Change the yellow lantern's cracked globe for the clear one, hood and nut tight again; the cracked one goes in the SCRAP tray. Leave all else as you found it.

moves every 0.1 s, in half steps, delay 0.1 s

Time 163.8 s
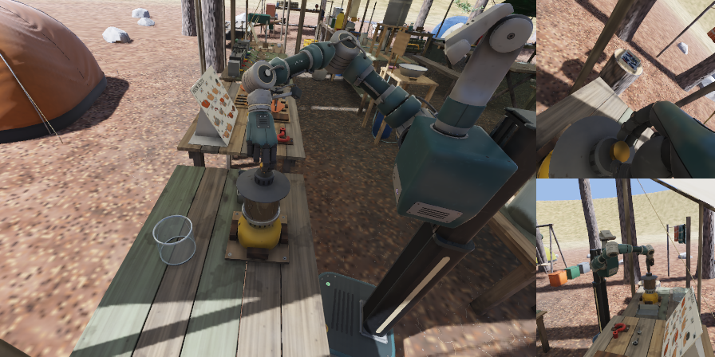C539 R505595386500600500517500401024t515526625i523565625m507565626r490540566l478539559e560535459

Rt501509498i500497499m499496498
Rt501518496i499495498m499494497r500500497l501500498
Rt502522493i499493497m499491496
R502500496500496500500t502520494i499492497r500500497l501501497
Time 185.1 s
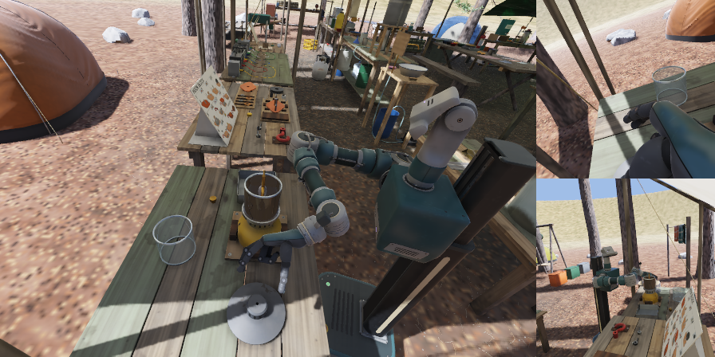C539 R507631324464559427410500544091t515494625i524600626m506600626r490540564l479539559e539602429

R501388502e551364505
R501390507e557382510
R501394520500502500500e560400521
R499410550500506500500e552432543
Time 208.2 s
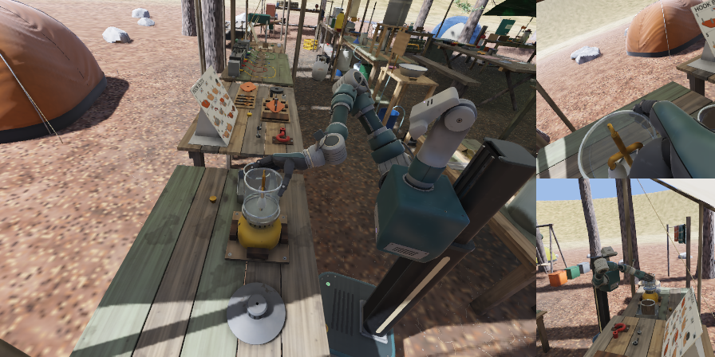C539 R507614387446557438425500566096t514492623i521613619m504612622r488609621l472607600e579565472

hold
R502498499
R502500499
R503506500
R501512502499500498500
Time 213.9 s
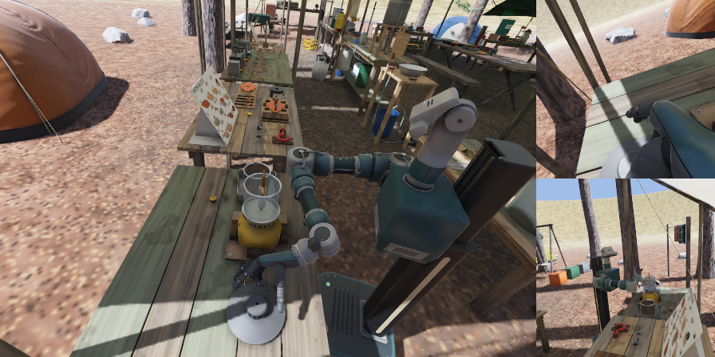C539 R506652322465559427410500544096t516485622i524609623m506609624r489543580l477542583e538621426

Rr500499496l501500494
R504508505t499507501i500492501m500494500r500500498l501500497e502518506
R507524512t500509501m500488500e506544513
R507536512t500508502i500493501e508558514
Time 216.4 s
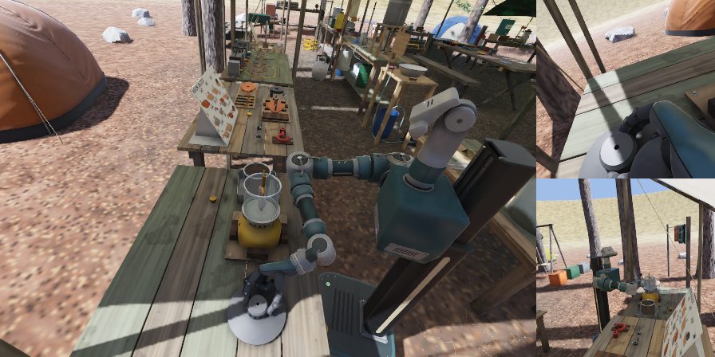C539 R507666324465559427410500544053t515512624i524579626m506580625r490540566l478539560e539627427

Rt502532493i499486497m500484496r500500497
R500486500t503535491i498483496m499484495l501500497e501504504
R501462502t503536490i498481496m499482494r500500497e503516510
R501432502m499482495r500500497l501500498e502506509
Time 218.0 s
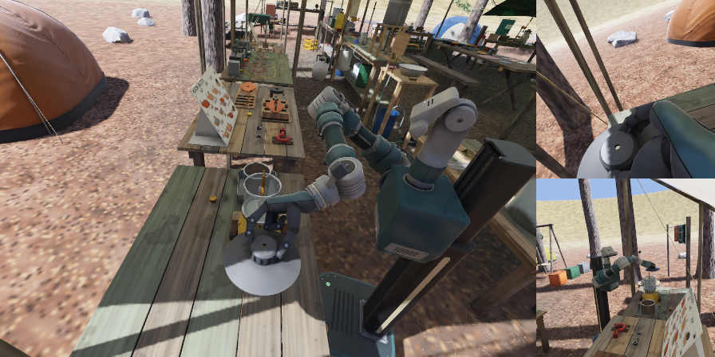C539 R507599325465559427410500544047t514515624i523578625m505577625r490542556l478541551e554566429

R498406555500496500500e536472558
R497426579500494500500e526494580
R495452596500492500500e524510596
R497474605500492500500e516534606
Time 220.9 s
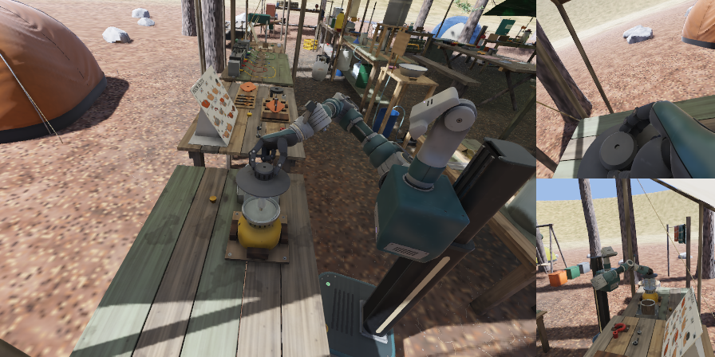C539 R506601389478559423404500528047t514515624i523578625m505577625r490542556l478542551e580591488

R500512497
R502516499
R502514499
hold
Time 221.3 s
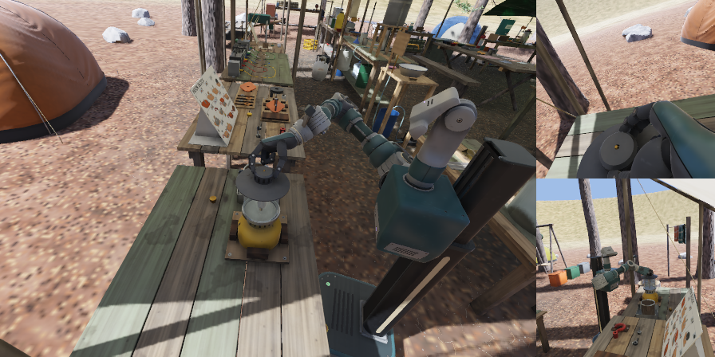C539 R506604388478561424404500528047t514515624i523578625m505577625r490542556l478542551e579591488

R500502497
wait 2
Rt502527494i499485498m501487497r500501500
R500500497t500509499i499495499m500496499
Rt500499500i500501500m500501500r500499500
Rt500499500i500502500m499501500r500499500
Rt500499500i500502500m500502500
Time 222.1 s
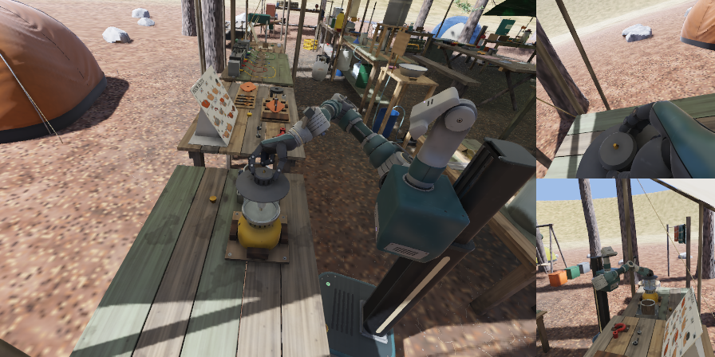C539 R506605388478561424404500528050t515513624i524578625m506578625r490543556l478542551e579592488

Rt500499500i500502500m500502500
Rt500494500i500505500m500506500r500500501l500499501
R503494497t500489499i500510500m500511500r500499504
R503474497t500489500i500512500m500512500l501498505
R499452498502500499500t500494500i500507500m501508500r500499507l501499503
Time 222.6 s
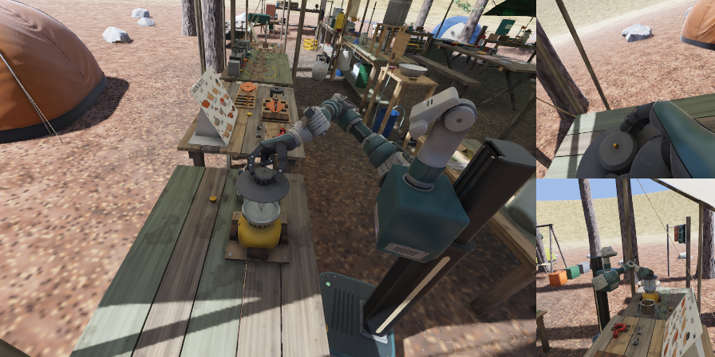C539 R506605388478561424404500528062t515507624i524585626m506584625r490541557l478541552e579591488

R482440509510500497500l501498506
R463442525519500495500t500501500r500500504
R448466537529498492500r500500502l500499504e487464474
R436492544537498491500r500500502
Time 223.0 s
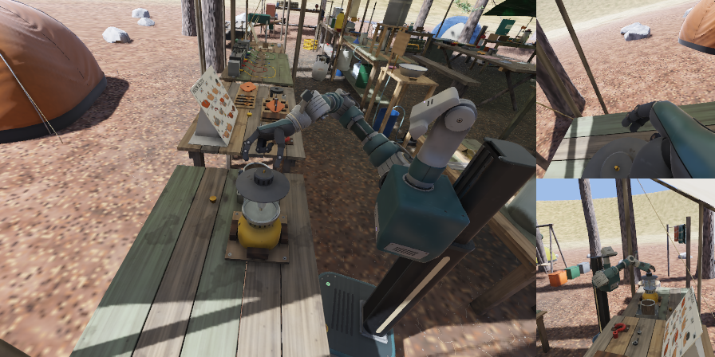C539 R502594391479567429404501528076t515501624i524592625m507592625r490540564l479539557e578585485

R428506548538498493500
R428514548537498491500
R431516548538500490500
R431516548539500491500
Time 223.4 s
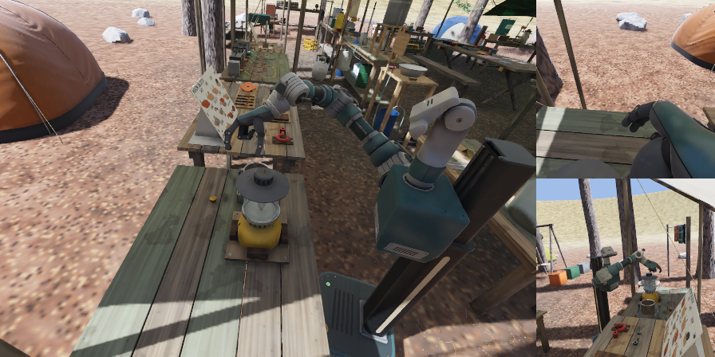C539 R487595403487584448403501526075t515501624i524592625m507592625r490540566l478539559e572580478

R430514547538498493500
R430518547538498493500
R430528547538498493500
R431540545538500493500
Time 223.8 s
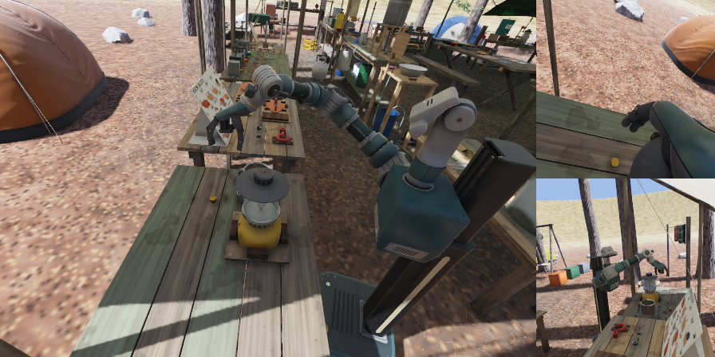C539 R472599415494596473403501525075t515501624i524592625m507592625r490540566l478539559e563578467

R441562538533500494500
R456584528526500497500
R475600517516500500500
R491608508
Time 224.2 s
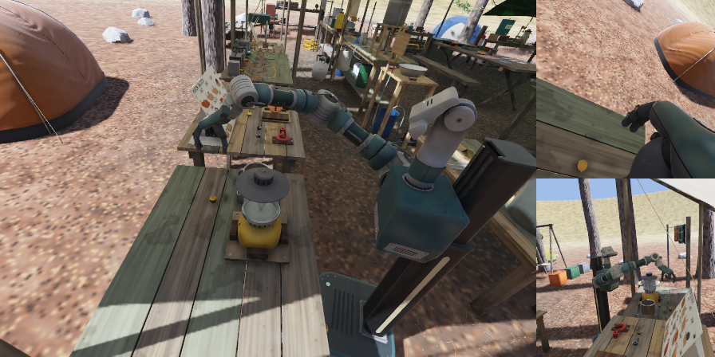C539 R460612425500600496403501525075t515501624i524592625m507592625r490540566l478539559e555581458

R497610500503500500500
R501610494e494542515
R502610496e493544513
R503608497e496546514
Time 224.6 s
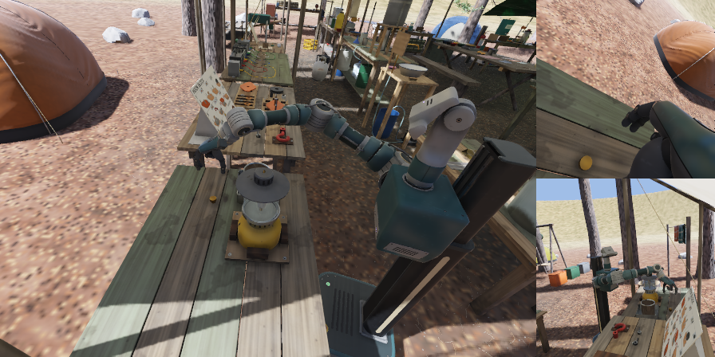C539 R458635426500600500403500524075t515501624i524592625m507592625r490540566l478539559e554590462

R502596496
R502576496
R502542496
R502514499
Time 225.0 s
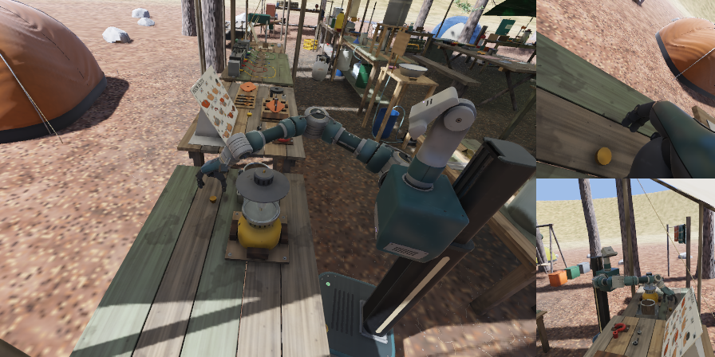C539 R458656426501600500403501525075t515501624i524592625m507592625r490540566l478539559e552599464

hold
hold
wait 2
R497522500t500506500i500495500m500494500
R494544502t500512500i500489500m500489500
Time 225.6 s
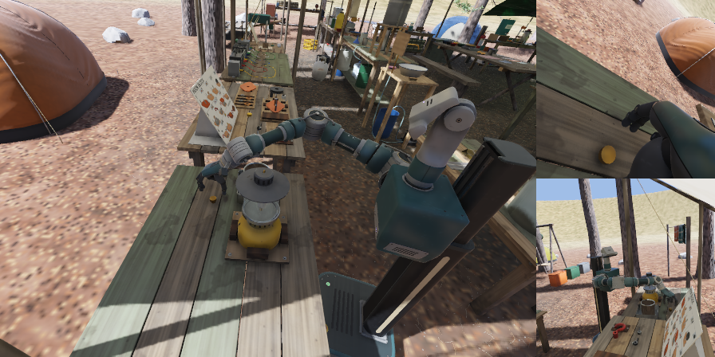C539 R458658426500600500403500525075t515501624i524592625m507592625r490540566l478539559e552600464

R496554501t500512500i500488500m500488500
R499544498i500497500m500497500
R502526496t499500500i500499500m500499500
Rt500502500i500498500m500498500
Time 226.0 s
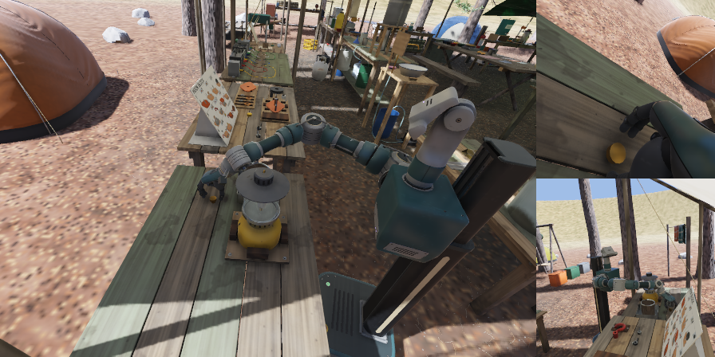C539 R457668427501600500403501525053t515513624i524581626m507581625r490540566l478539559e551605463

Rt501514498i499490499m500491498r500500498l501501499
Rt500501500i500498500m500498500r500500501l501500500
Rt500505500i500497500m500497500r500500499
Rt499499501i500499500m500500501r500500501
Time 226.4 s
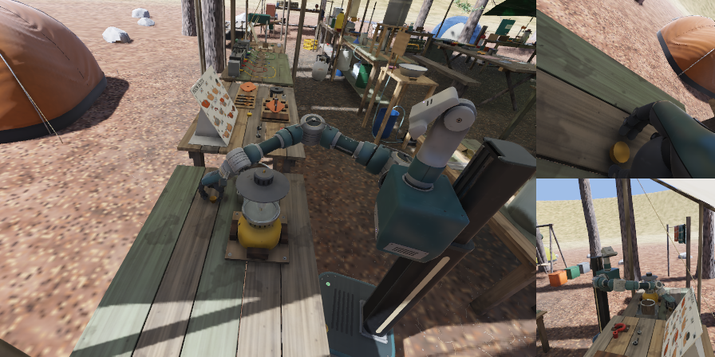C539 R457669427500600500403500525040t516521624i523575625m507576624r490540565l479539559e551605463

Rt500503500i500495500m500496500
Rt500504500i500495500m500496500
Rt500504500i500495500m500495500
Rt500504500i500495500m500496500
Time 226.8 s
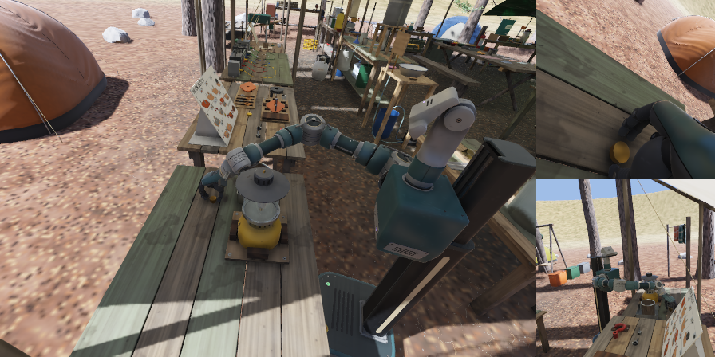C539 R457669427500600500403500525038t515521624i524573625m507574625r490540566l479539559e551605463

R502500499t500504500i500495500m500496500
Rt500504500i500495500m500496500
Rt500504500i500495500m500496500
Rt500504500i500495500m500496500
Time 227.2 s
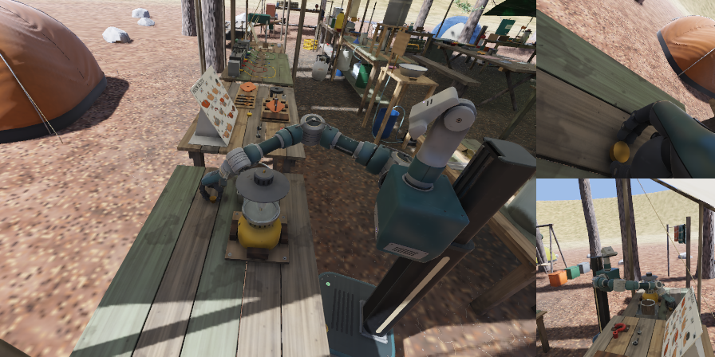C539 R457669427500600500403500525028t515525624i524567625m507569625r490540566l479539559e551606463

Rt500499500i500499500m500496500
Rm500496501
Ri500501500m500496501
Rm500495500
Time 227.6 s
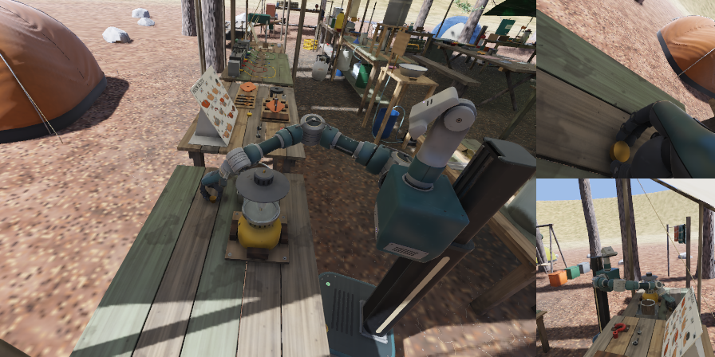C539 R457669427500600500403500525025t515525625i524565626m507565625r490540566l479539559e551606463

Rt500508498i500496499m500498498
Rt501515496i499493498m499496497r500500497l500500498
R502496499t501516496i499493498
R502478499t501513497m500495498r500500497l501500497
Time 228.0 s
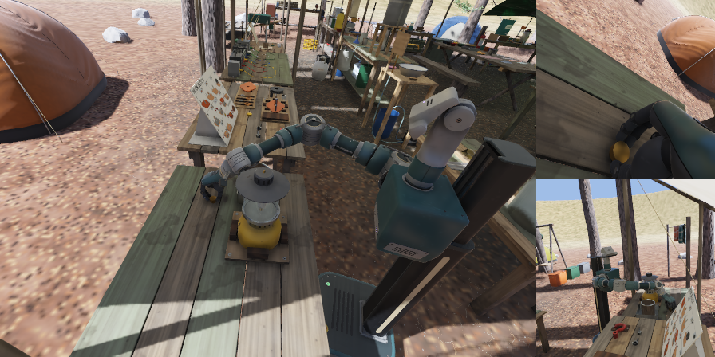C539 R457669427500600500403500525022t515527624i524564625m506563625r490540565l479539559e551606463

R502462499r500500497l501501497
R500470497i499493498m500494498r500500497
R502488496r500500497l500500498
Rr500500497l500500498
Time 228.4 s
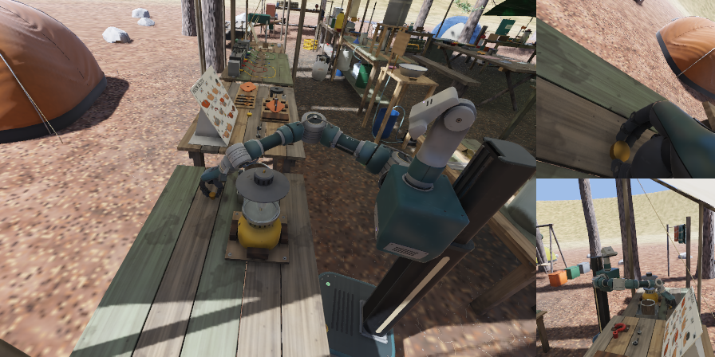C539 R457664427500600500403500525021t515527624i524564625m506564625r490540561l479540555e551603463

hold
R502498499r500501497l500501498
R502492499e500494500
R502480499e500482500
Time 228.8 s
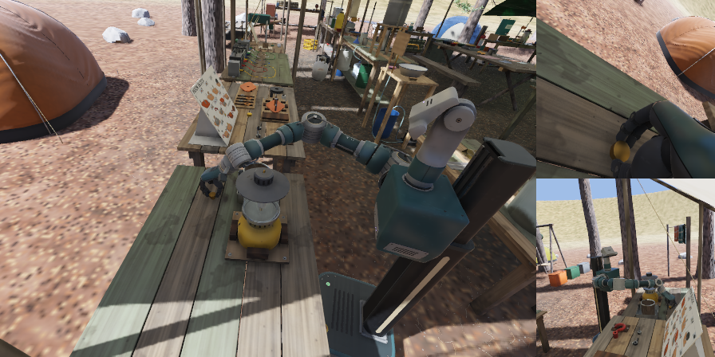C539 R457664427500600500403500525021t515527624i524564625m506563625r490540558l479540553e551603463

R502468499r500501499l500501499e499472498
R502458496e499462498
R500448497t501513497r499501499l500501499e500454500
R500442497t501515496i499492498m500493497r499501499e500450500
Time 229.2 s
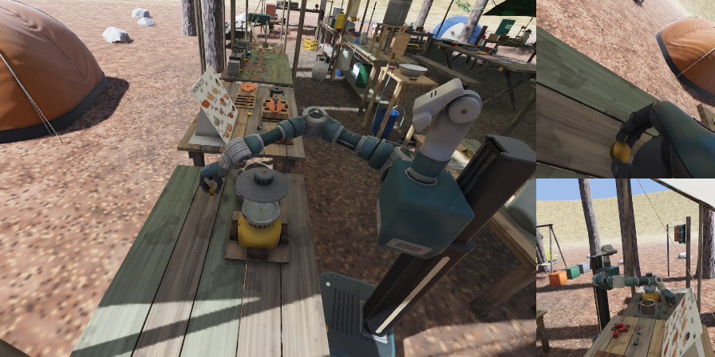C539 R457658427500600500403500525021t515527624i524564625m506563625r490541557l478541552e551597463

R502446499t501517496i499491498m500492497e500454500
R502452499t501518495i498491497r500501499e500456500
R502454499i498491497e500456500
R502454496e500456500
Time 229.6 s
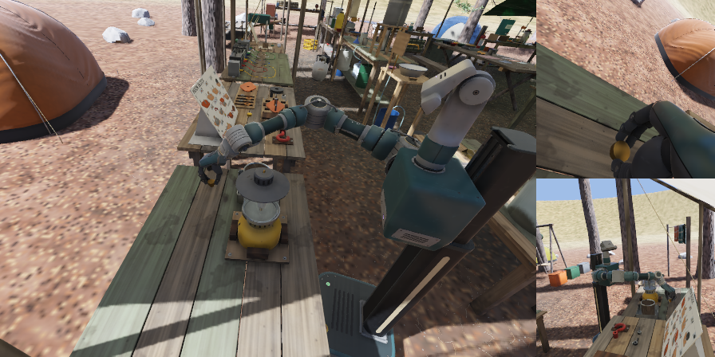C539 R457646427500600500403500525021t515528624i524564625m506563625r490542556l478542551e551586463

R502452496e500456500
R503452497e500458500
R502454499e500458500
R502454499e499456498
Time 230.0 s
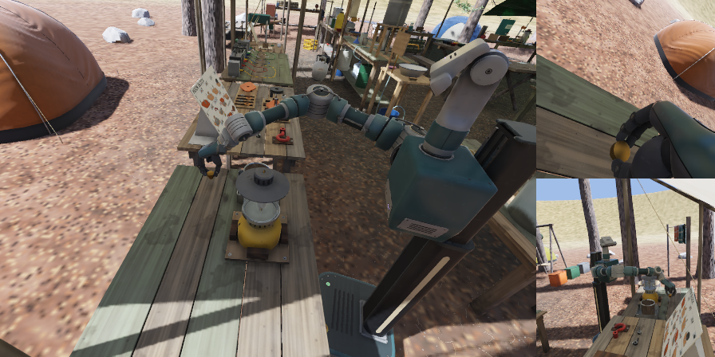C539 R457636427500600500403500525021t515528624i524564625m506563625r490543556l478542551e552576463

R500454497e499456498
R502456496e499460498
R502466496e499464498
R502480499e499478498
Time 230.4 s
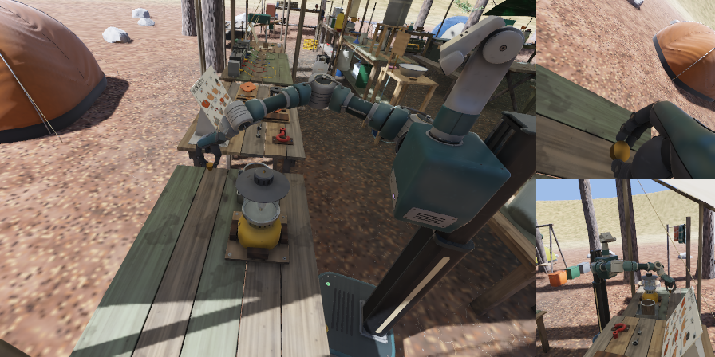C539 R457627427500600500403500525021t514528624i524564625m506563625r490543556l478542551e551566463

hold
hold
hold
hold
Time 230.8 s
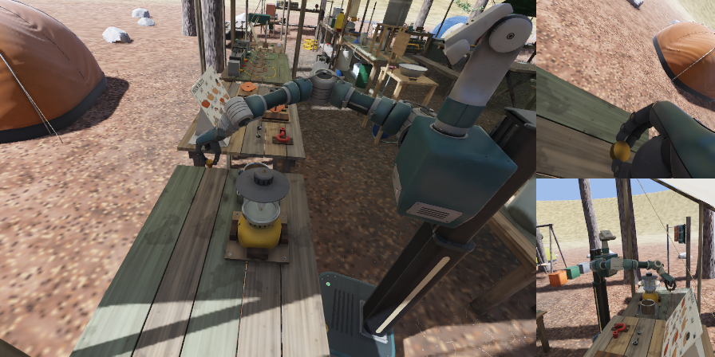C539 R457625427500600500403501525021t514528624i524564625m506563625r490543556l478542551e551563463

hold
R503466497
R503432497
R505404496
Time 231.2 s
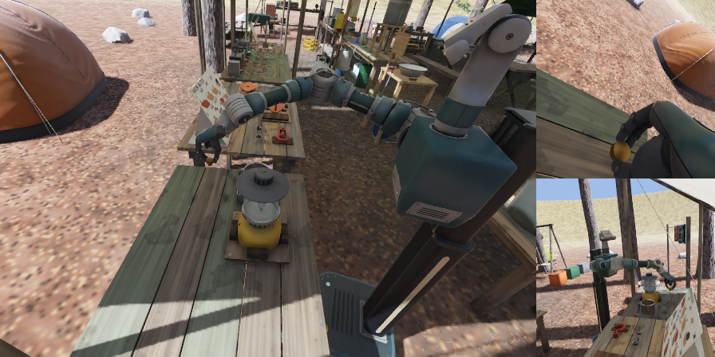C539 R457620427500600500403500525021t514528624i524564625m506563625r490543556l478542551e552562463

R506396495500498500500
R514392489500494500500
R526396479500488500500
R542406466500480500500
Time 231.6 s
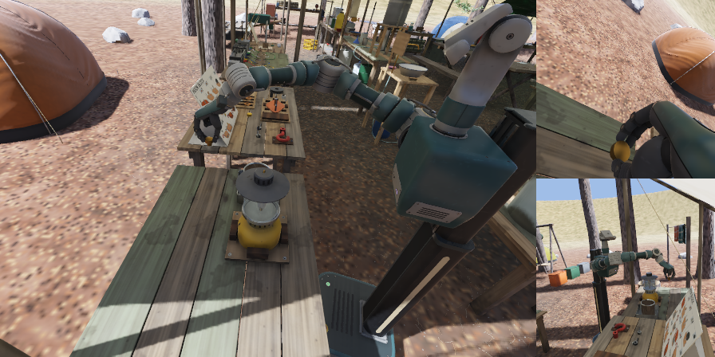C539 R459598425500600500402500522021t514528624i524564625m506563625r490543556l478542551e554553463

R556420455500474500500
R568440445500468500500
R578460437500464500500
R581478435500464500500
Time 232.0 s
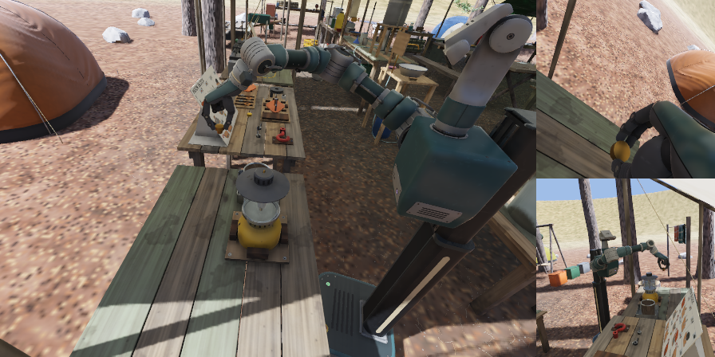C539 R472583415500600500400500501021t514528624i524564625m506563625r490543556l478542551e559545466

R580490433500464500500e518492519
R581498432500462500500e514494514
R581498432500462500500
R582498433500462500500t503517495
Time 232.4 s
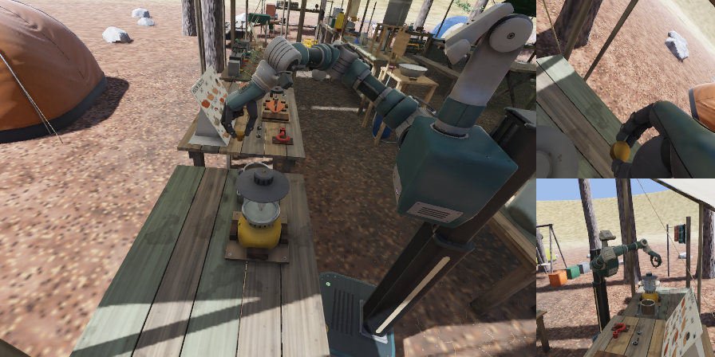C539 R489581401499600500404499473021t514528624i524564625m506563625r490543556l478542551e564543471

R579502436500462497500
R568522445500468497500
R552540456500476500500
R528548475500486500500
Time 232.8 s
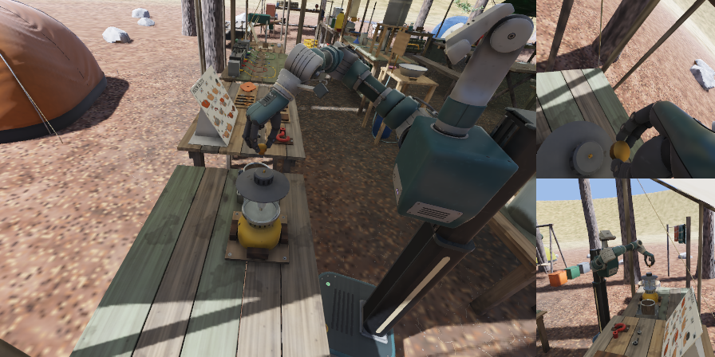C539 R504584388499600500413500450021t515528624i524564625m506563625r490543556l478542551e564544472

R510544490t501511497i499493498m500494497
R502526496
hold
R503500497t501512497m500495498
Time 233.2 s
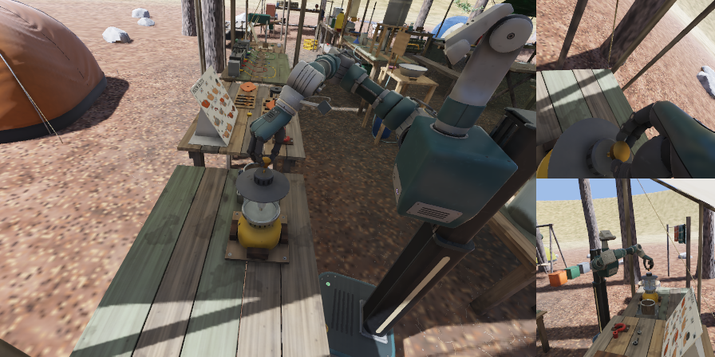C539 R506592386500600500415500447021t515527624i524563625m507563625r490543556l478542551e563548473

hold
R500500497499500498500
R496504498495500497500
R493508498491500495500
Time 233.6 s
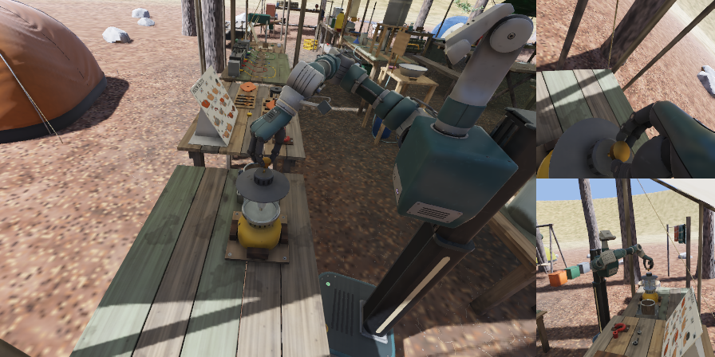C539 R506592386500600499415500447021t515527624i524563625m507563625r490543556l478542551e563548473

R496512498493500495500
R500512497497500497500e500506503
R502512496e500500500
R502512496
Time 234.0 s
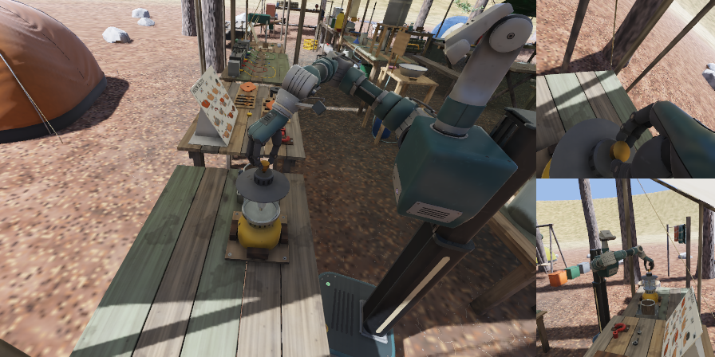C539 R505595386503600495415500447021t515527624i524563625m507563625r490543556l478542551e563551474

hold
R500504497
Rt501515496i499493498
Rt501517496i499492498m499494498
R500502497500504500500t502518495i499491497m499493497
R500502497500524500500
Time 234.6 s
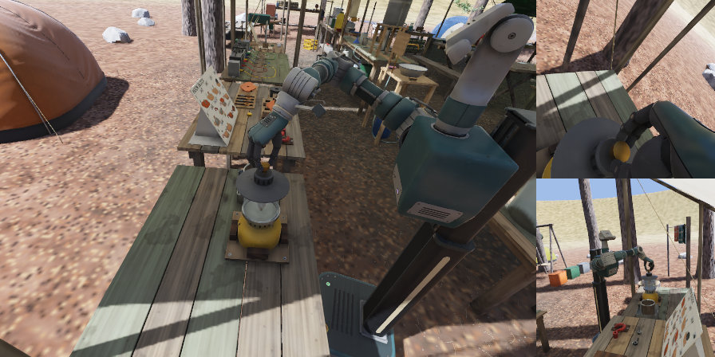C539 R505596386503600495415500447021t515527624i524563625m507563624r490543556l478542551e563551474

R502502499500548500500
R502502499500574500500t502518495m500494498e489470470
R502502499500594500500
R503502497500606500500
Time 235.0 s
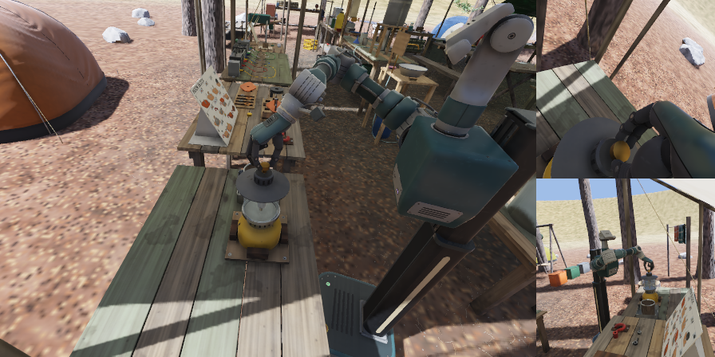C539 R505596386502600494403501476020t515527624i524563625m506562624r490543556l478542551e562546470

R503504497500612500500
R503504497501616502500
R503504497501616502500
R505504496502616499500e480464390
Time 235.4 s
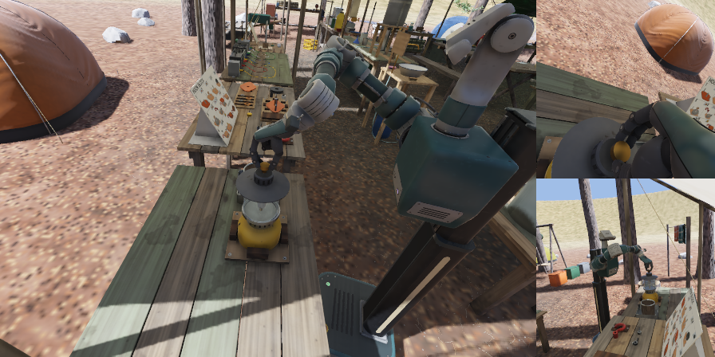C539 R505596387497600494416501554020t514527624i524562625m506563624r490543556l478542551e555538453

R505504496500616497500
R505504496500616500500
R506506498500616500500t505518495i498491497
R506506498502616499500e483518434
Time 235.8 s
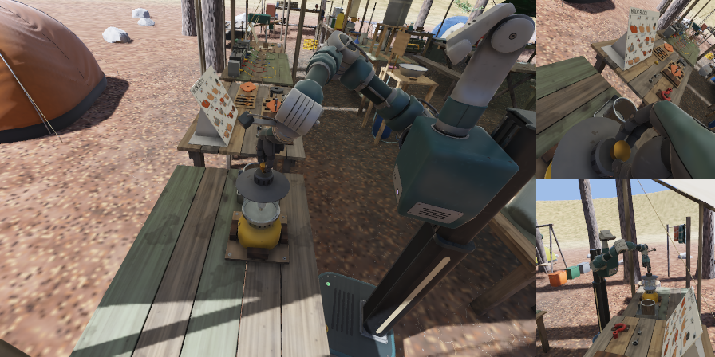C539 R505596387494600498485501599020t513528624i524563625m506563624r490543556l478542551e550534433

R505506496500614497500e496500434
R505506496499614498500e500496443
R505506496500616500500e498504463
R505506496500616500500
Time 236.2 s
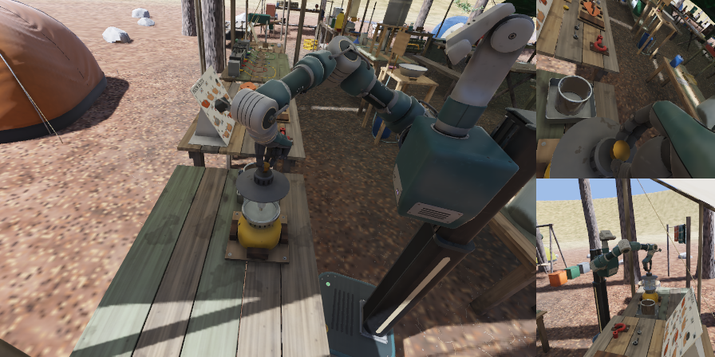C539 R506596386494600503564501577020t515527624i524563625m506562624r490543556l478542551e548535420

R505506496497614500500e476544534
R503506497497614500500e474566573
R503504497497616500500e477576596
R503504497499616498500
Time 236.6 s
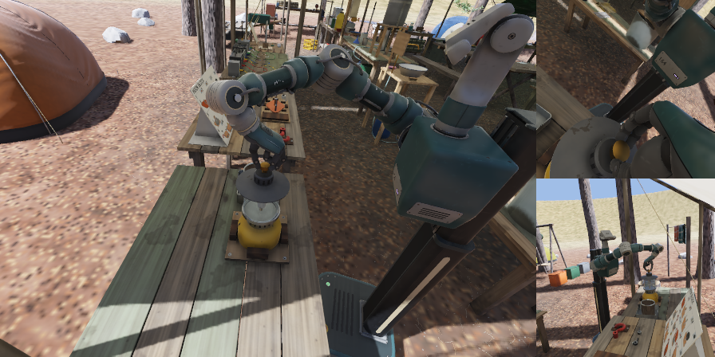C539 R506596386498600506600502503020t516527624i524563625m506562624r490543556l478542551e545542426

R502504499497616500500e514522604
R503504497497616500500
R502504499497616500500
R502504499497616500500
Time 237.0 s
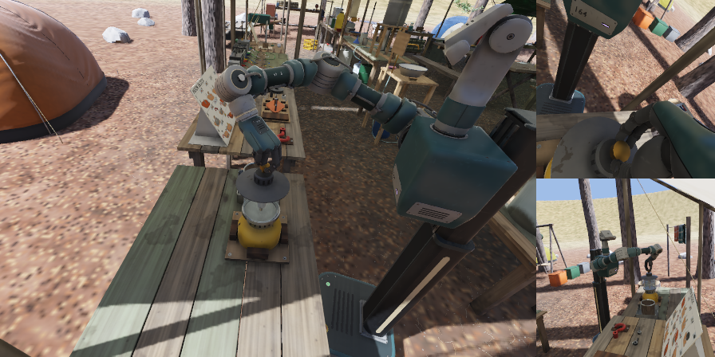C539 R505596386503600505568502426020t515527624i524563625m506562624r490543556l478542551e548547447

R502504499498614501500
R502504499497596500500
R503504497497572500500
R503504497498542501500
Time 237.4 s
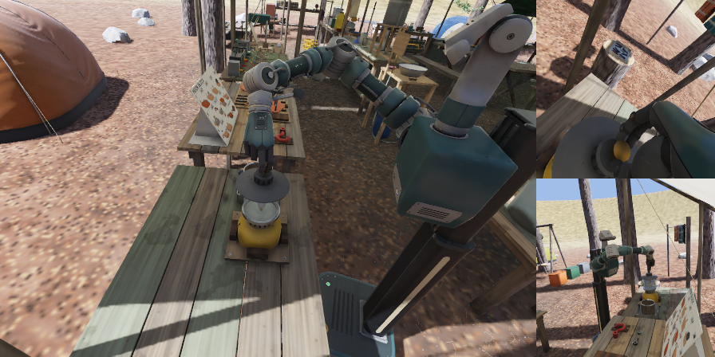C539 R505596386505600500495501400020t514527624i524563625m506562624r490543556l478542551e560539463

hold
R502504496500504500500
hold
hold
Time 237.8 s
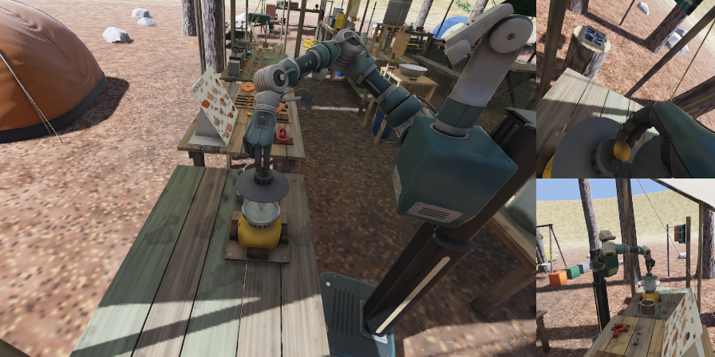C539 R505596386505600499476500403020t515527624i524563625m506562624r490543556l478542551e564535464

R503504497500496500500t503515496i498492498m500495499
R503504497500492500500t501506498i499497499m500498499
R503504495500484500500t500499500i500501500m500501500
R503504495500472500500t500499500
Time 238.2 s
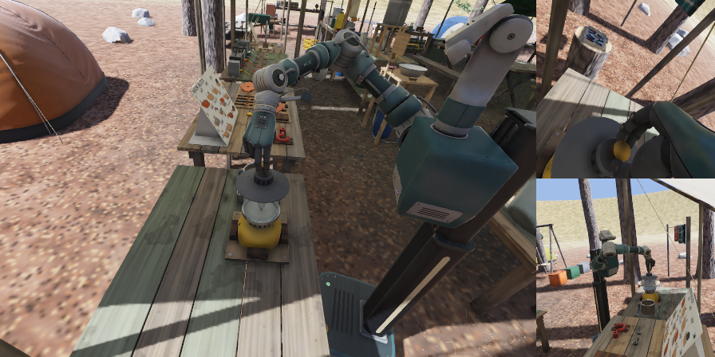C539 R505596386505600499478500402021t515527624i524563625m506563625r490543556l478542551e563535464

R505504496500452500500t500499500i500502500m500502500
R505502496500432500500t500499500i500502500m500502500
R503500495502412499500t500496500i500505500m500505500r500500501
R503500495502398499500t500495500i500506500m500508500r500497503l500500503
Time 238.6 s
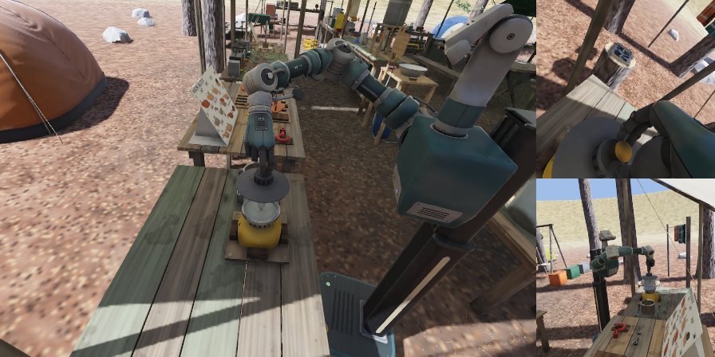C539 R506596386505600501512500401025t515525624i524565625m506565625r490543556l478542551e557542461

R505500496502392499500t500497500r500498506l500499503
R506500498502390499500i500503500r500499504l501498506
R506498498502390499500r500500506
R505498496502390499500i500501500l500500503e481498403
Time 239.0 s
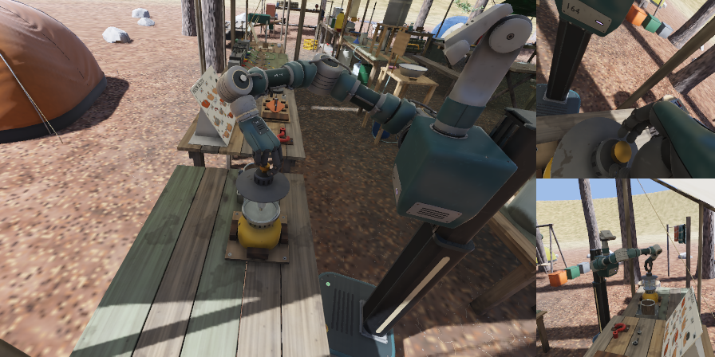C539 R506596386503600504578501438036t515521624i524571625m506572625r490540561l478540554e546550444

R505500496503396500500r500500504l500500502e499456403
R504500499503404500500r500500502l500500502e519426405
R504498502501404502500l501499502e526428417
R503498503500396500500r500500501
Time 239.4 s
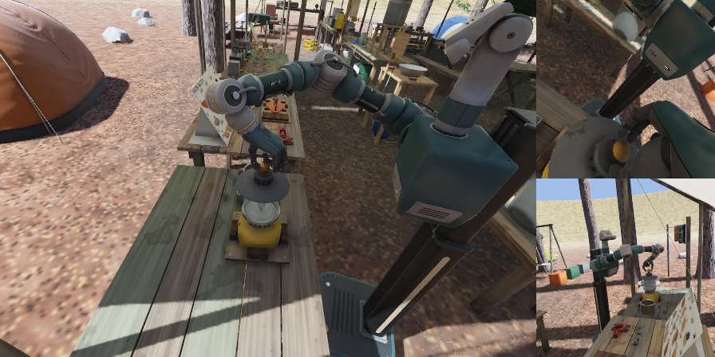C539 R506597386499600505600501509036t515521624i524572625m506573625r490540565l478540558e545542425

R501500502502392499500
R501500502502390499500e504492512
R501498502500390500500e497506541
R500498503498392501500e495514558
